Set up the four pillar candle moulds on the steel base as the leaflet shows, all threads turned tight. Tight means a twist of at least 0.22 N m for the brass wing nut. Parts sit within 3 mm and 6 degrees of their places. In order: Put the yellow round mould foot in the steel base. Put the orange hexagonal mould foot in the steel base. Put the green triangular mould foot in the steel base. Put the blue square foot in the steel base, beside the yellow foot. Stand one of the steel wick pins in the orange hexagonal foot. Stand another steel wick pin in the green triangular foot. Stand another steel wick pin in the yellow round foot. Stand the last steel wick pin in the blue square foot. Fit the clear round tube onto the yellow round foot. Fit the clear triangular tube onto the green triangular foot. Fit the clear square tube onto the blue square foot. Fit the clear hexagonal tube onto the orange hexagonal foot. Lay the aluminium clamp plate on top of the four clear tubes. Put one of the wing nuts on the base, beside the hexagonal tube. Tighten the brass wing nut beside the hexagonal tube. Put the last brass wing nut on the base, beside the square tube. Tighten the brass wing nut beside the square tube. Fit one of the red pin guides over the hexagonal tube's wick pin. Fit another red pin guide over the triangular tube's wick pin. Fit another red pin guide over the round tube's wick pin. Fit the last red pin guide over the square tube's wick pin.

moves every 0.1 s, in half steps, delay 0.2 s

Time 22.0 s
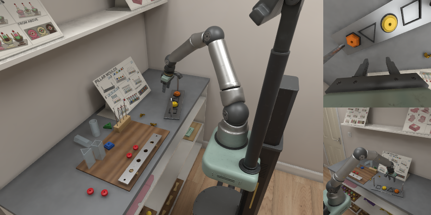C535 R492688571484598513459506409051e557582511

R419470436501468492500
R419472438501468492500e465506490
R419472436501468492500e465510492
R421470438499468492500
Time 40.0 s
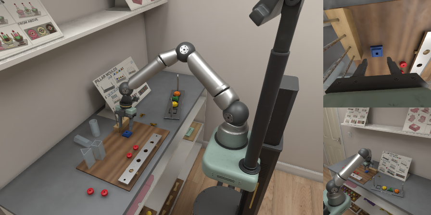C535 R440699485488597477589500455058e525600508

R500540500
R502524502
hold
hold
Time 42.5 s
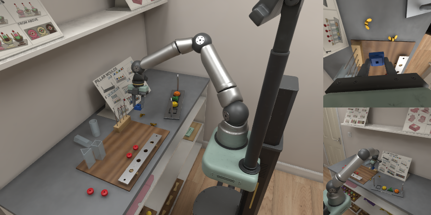C535 R462682515492597476595500470041e549592517

R591524561500492500500e567502525
R594526555500492498500
R600526548500492498500
R601524542500492500500
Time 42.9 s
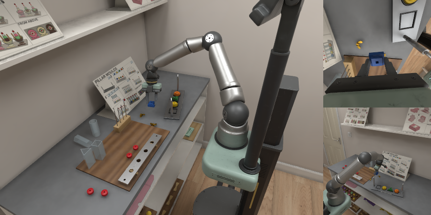C535 R482688529494597475597500476041e564592522

R600528536500492500500
R596534530500494500500
R571538521
R541534512500498498500
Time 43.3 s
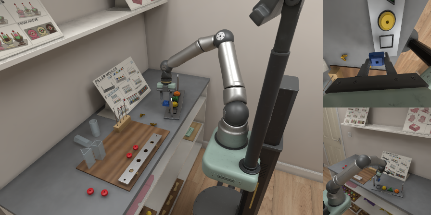C535 R506695537495597475598500481041e579591523

R517522506
hold
hold
hold
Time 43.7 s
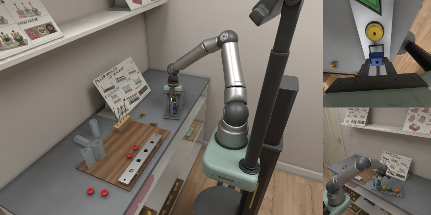C535 R509699538496597475598499482041e581592524

hold
R498522500
R498544498500502502500
R498548498
R500534500
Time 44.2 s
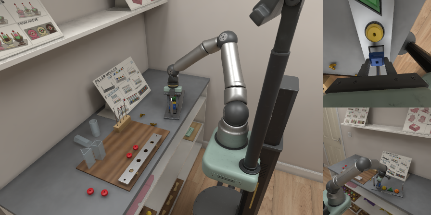C535 R509704538495597474598500481041e580594526

R500518500
hold
R500504500
hold
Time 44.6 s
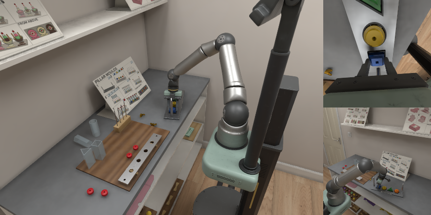C535 R509708538495597475598500481041e579596528

R500504500500500500511
hold
hold
hold
R500498500
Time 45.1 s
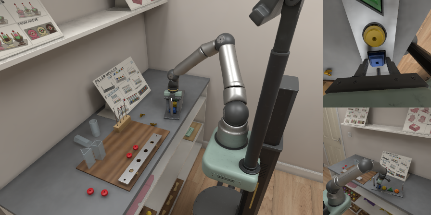C535 R509709538495597475598500481052e579597528

R500482500
R500460500500500500469
R498432498502502500500e517468474
R494410497502506500500
R487400493504510498500
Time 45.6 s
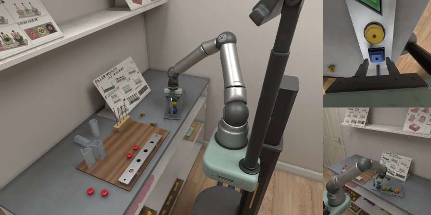C535 R509700538495597475598500481021e581592524

R477400490506512495500
R464406486506514495500
R454412481506514495500
R441424474506514495500
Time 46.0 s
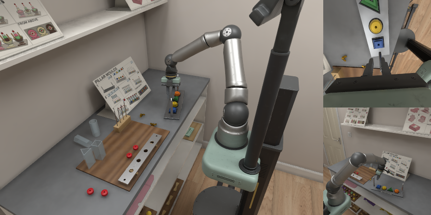C535 R503676535496598480596498470021e580581513

R430434467506514495500
R420450464508514495500
R413464461508516497500
R409476459506516497500
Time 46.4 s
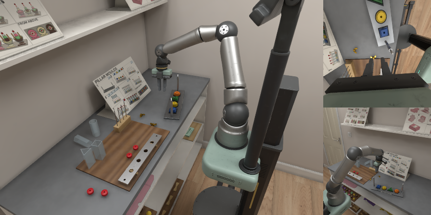C535 R487663528497599486592497460021e570577506

R407486457506514497500
R405494458508514497500
R407498457508514497500
R407502457508514499500e423530496
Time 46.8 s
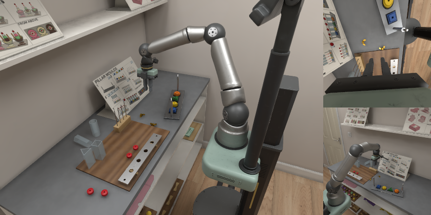C535 R469660520498600490587497451021e555579505

R405506458508516499500
R407508457508516499500
R407512457508514499500
R409522459506512499500
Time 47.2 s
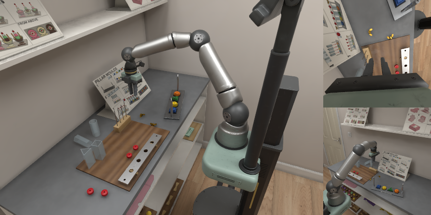C535 R448661511499600496581498441021e537586503

R418532462506510499500
R443536474504506500500
R470534487
R490520497
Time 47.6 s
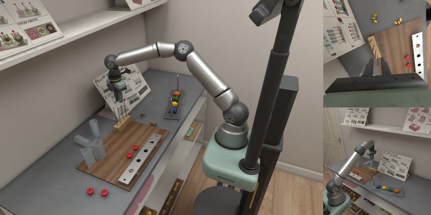C535 R430668503501600500576500435021e520596498

R498506500500500502500
hold
hold
hold
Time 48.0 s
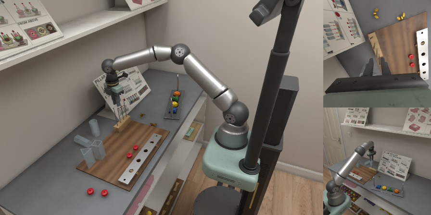C535 R429670503500600500576500435021e519597498

R500514500
R500530502
R500548504
R500556502
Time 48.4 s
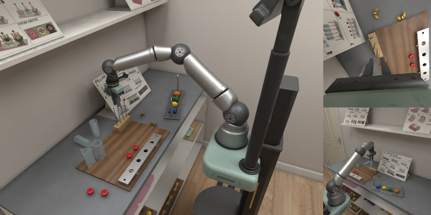C535 R429673503500600500576500435021e518598498

R500546500
R500530500
hold
R500506500
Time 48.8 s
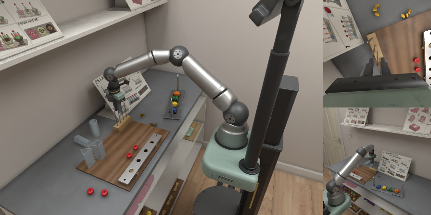C535 R429683504500600500576500435021e517601500

hold
R500500500500500498479
hold
R500500500500500500500
hold
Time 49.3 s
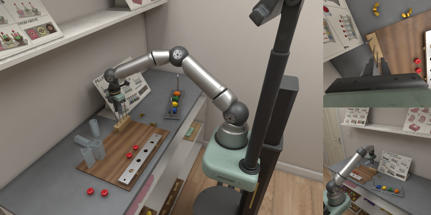C535 R429683504500600500576500435004e516601500

hold
hold
R500482500
R500462500e508490501
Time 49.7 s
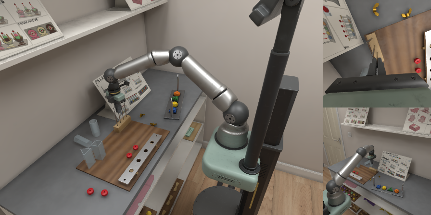C535 R429683504500600500576500435004e517601500

R500446498
R504440502
R523442512
R549450527
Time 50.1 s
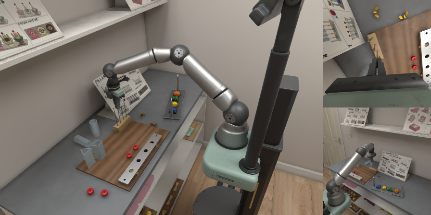C535 R430673504500600500576500435004e519598499

R573468543
R588484549
R590494553500500500500
R590498555
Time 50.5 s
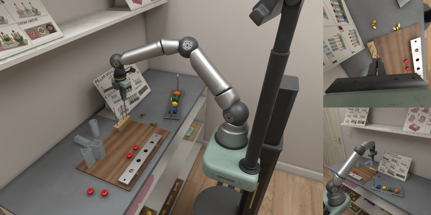C535 R444665512500600500576500435004e532588501

R590500557500500502500e576468514
R589500559
R587500563
R583502566
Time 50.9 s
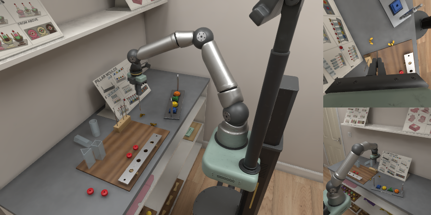C535 R464665524498600501576502435004e549580503

R582500570
R578500572500500500500
R574500575
R572502577500500500500e546502517
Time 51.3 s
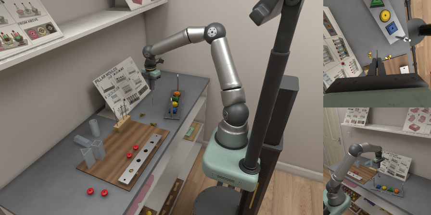C535 R482665539498600501576502435004e562577504

R571500581e542508522
R567500584
R561500586500500502500
R559500588
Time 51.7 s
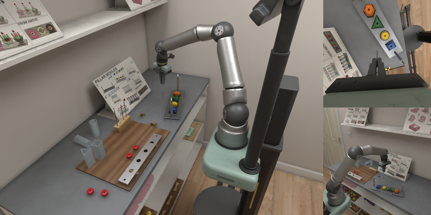C535 R498665556498600500576502435004e571578508

R560502590
R556502591
R554506591
R551514585e520538540
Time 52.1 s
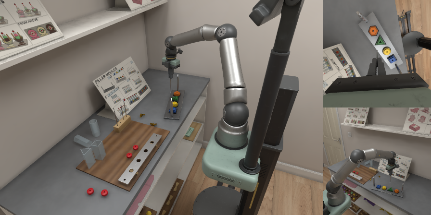C535 R513666578497600500576502435004e576583515

R537522563
R520526536
R505516514
R502506504
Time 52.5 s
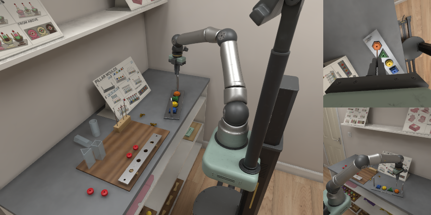C535 R520670590497600500576502435004e579590523

hold
R500500500500500502500
hold
hold
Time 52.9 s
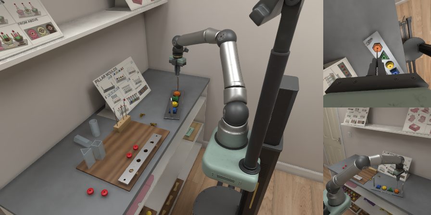C535 R520671590497600501576503435004e579590523

R500518500500502500500
R502536500
R502542500
R500536500
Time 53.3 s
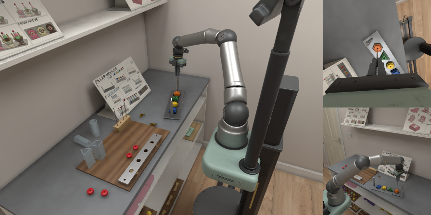C535 R520676590496600501575503434004e579591523

R498530500
R498528500
R500516500
R500506500
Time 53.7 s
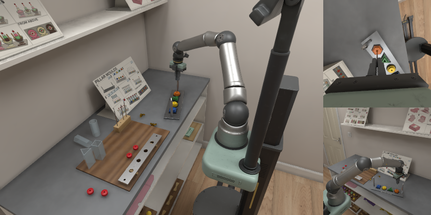C535 R520681590497600501575503434004e579594525

hold
hold
R500502500500500500516
hold
hold
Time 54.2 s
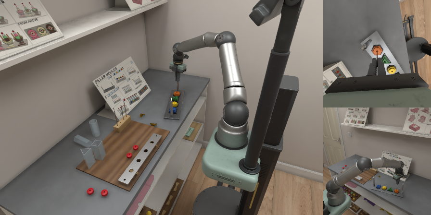C535 R520682590496600501575503434004e579594526

hold
R500488500
R500470500
R498452496
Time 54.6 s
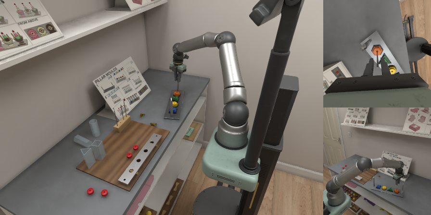C535 R520681590496600501575503434020e579593525

R493442493
R476446478
R447460455
R427474437
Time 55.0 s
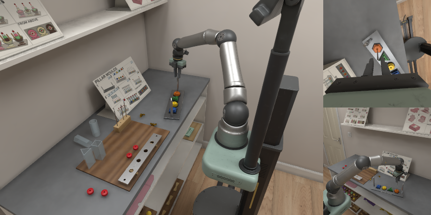C535 R518670588496600501575503434020e578589521

R423484432500500498500e468486481
R422492430
R420494430
R420494428
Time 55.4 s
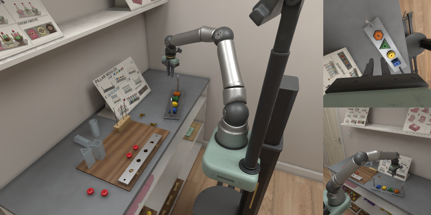C535 R503666576497600501575503434020e570585517

R420498430500500498500
R420500430
R418498430
R420498430
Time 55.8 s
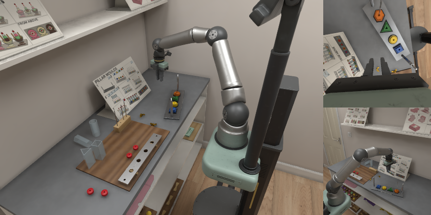C535 R483665558498600501575502434020e560584513

R420500428e451512491
R422500428500500498500e447516491
R422500430
R420500430
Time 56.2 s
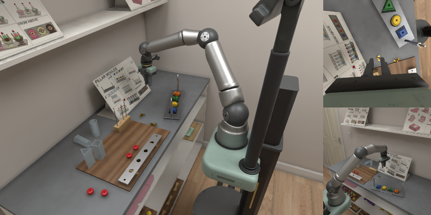C535 R466665543499600501575501434020e548586511

R420502430
R420506430498500500500
R420512430
R434516443500500500500
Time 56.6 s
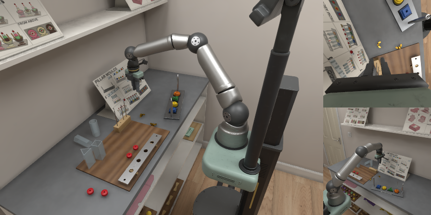C535 R448666527500600500575501434020e535591507

R455520458
R476516478
R489508493500500500500
hold
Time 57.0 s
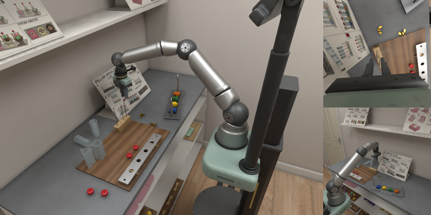C535 R437669518500600500575500434020e525596504

hold
hold
hold
R500514500
R500530498
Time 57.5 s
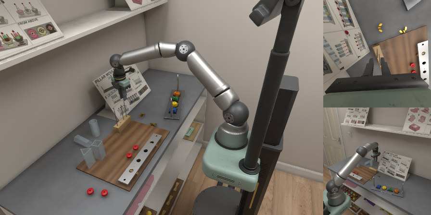C535 R437670518500600500575500434020e525596504

R498548498500498500500
R498554500
R500546500e495518515
R500530500e497514512
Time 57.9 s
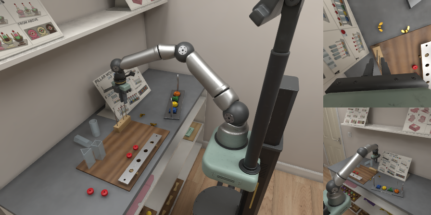C535 R436680518500600500576500435020e523599505

R500514500e498504504
hold
hold
R500500500500500500480
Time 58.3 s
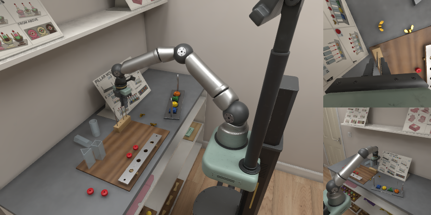C535 R436683518500600500576500435020e523600506

hold
hold
hold
hold
